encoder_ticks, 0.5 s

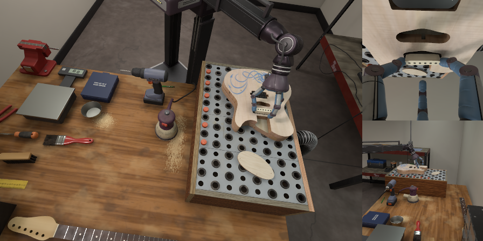R joints -86 203 203 -22 -66 -17, 193 941 273, 37 39 -84, -36 90 26, 68, tips 0 -46 147, 39 24 146, -30 17 145. Torso joints 741. Camera 748 1033 855, -37 -37 -85, -79 61 7
1065,203,203,1799,1302,1858,68,0,-46,147,39,24,146,-30,17,145,741

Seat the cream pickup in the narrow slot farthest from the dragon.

1065,203,203,1799,1302,1857,53,0,-38,145,31,13,144,-29,17,145,735
